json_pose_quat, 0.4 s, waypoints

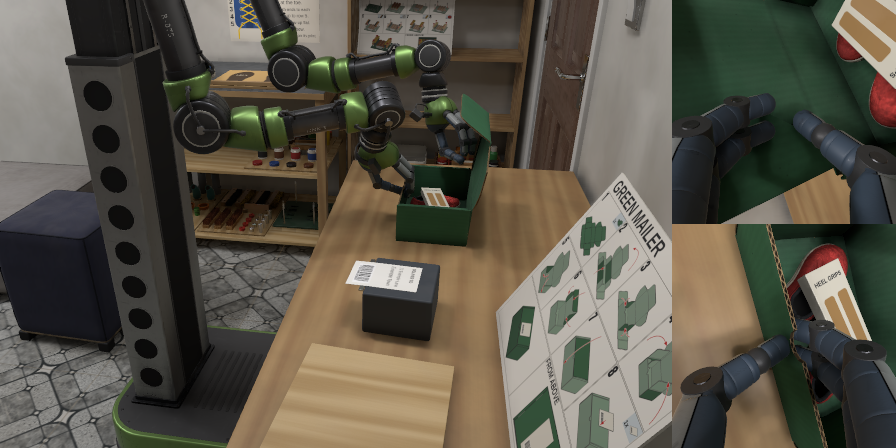R 503 -5 867, 44 36 -82, 90 -20 40, 0, tips 0 -3 142, 12 9 148, -12 10 146. L 632 52 939, 49 -64 -58, -42 41 -81, 13, tips 0 16 146, 12 -15 147, -12 -14 146. Base. Camera 581 -1217 1378, -17 88 -44, 98 18 -1
{"right": {"position": [0.503, -0.005, 0.867], "rotation": [0.013, 0.714, 0.633, 0.299], "gripper": 0.000, "thumb": [0.000, -0.003, 0.142], "index": [0.012, 0.009, 0.148], "middle": [-0.012, 0.010, 0.146]}, "left": {"position": [0.632, 0.052, 0.939], "rotation": [0.130, -0.319, 0.831, -0.437], "gripper": 0.013, "thumb": [0.000, 0.016, 0.146], "index": [0.012, -0.015, 0.147], "middle": [-0.012, -0.014, 0.146]}, "base": [0.000, 0.000, 0.000]}

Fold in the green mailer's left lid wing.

{"right": {"position": [0.502, -0.005, 0.858], "rotation": [0.013, 0.716, 0.632, 0.295], "thumb": [0.000, 0.013, 0.133], "index": [0.012, -0.013, 0.137], "middle": [-0.012, -0.010, 0.138]}, "left": {"position": [0.600, 0.088, 0.940], "rotation": [0.082, -0.301, 0.848, -0.429], "gripper": 0.015, "middle": [-0.012, -0.018, 0.147]}}
